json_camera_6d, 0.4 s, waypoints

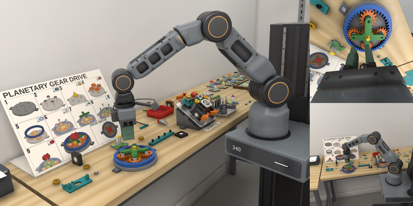R -92 107 1005, 6 95 30, 24 27 -93, 20. Base. Camera 482, -7 -95 -29
{"arm": {"position": [-0.092, 0.107, 1.005], "rotation": [0.969, -0.130, 0.209, 0.237, 0.274, -0.932], "gripper": 0.020}, "base": [0.000, 0.000, 0.000]}

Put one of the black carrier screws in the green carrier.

{"arm": {"position": [-0.028, 0.078, 1.086], "rotation": [0.757, -0.246, 0.605, 0.650, 0.181, -0.738], "gripper": 0.016}, "base": [0.000, 0.000, 0.000]}
